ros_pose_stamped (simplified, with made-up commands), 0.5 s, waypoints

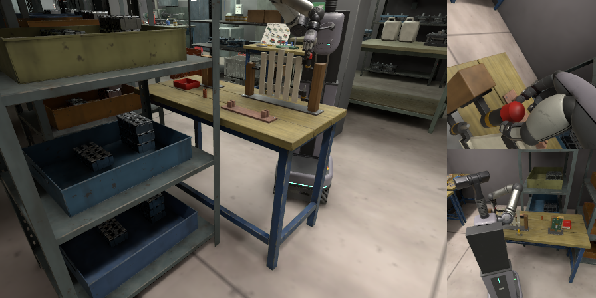R 477 -60 1073, 1 0 -100, 99 -16 0, 18, tips 13 18 104, 13 61 105, 6 37 62, -8 34 55. Base. Camera 1908 -2 1273, -84 -29 -46, -33 94 1
pose: {position: {x: 0.4766, y: -0.0603, z: 1.0733}, orientation: {x: 0.760, y: 0.650, z: 0.003, w: 0.000}}
gripper: {position: 0.0184}
thumb: {thumb_x: 0.0125, thumb_y: 0.0180, thumb_z: 0.1044}
index: {index_x: 0.0129, index_y: 0.0610, index_z: 0.1054}
middle: {middle_x: 0.0056, middle_y: 0.0370, middle_z: 0.0623}
ring: {ring_x: -0.0083, ring_y: 0.0340, ring_z: 0.0551}
base: {forward: 0.0000, left: 0.0000, turn_left: 0.000}

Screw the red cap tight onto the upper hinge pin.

pose: {position: {x: 0.4772, y: -0.0604, z: 1.0736}, orientation: {x: 0.849, y: 0.528, z: 0.000, w: -0.003}}
gripper: {position: 0.0095}
thumb: {thumb_x: 0.0126, thumb_y: 0.0249, thumb_z: 0.1044}
index: {index_x: 0.0129, index_y: 0.0551, index_z: 0.1055}
middle: {middle_x: 0.0056, middle_y: 0.0370, middle_z: 0.0618}
ring: {ring_x: -0.0083, ring_y: 0.0339, ring_z: 0.0545}
base: {forward: -0.0002, left: -0.0004, turn_left: 0.000}
